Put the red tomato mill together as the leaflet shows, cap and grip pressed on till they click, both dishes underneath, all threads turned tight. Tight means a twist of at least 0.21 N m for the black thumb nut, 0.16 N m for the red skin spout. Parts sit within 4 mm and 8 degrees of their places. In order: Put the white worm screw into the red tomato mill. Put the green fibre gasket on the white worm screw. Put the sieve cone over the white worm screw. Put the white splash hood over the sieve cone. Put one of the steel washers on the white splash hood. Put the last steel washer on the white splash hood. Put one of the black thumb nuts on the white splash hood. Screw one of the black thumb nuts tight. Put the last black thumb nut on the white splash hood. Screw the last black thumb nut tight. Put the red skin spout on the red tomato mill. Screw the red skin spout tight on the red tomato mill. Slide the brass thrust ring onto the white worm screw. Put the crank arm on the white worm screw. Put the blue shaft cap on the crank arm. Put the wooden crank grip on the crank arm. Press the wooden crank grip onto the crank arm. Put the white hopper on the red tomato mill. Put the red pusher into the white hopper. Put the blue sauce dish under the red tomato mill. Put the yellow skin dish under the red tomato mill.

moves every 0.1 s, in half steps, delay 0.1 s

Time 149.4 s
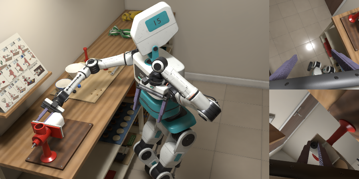C534 R350772576466501406583547471026e416754698 L500738540473595487419485557128e569720521

R501500497463500398500
R501500497463500396500
R501500497463500398500
R501500497463500398500
R501500497463500398500
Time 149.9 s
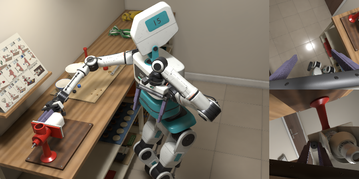C534 R350772576467500406580448471026e415748696 L500738540473595487419485557128e570720521

R501500497463500398500
R501500497465500404510
R501500497479500440505
hold
R498500501
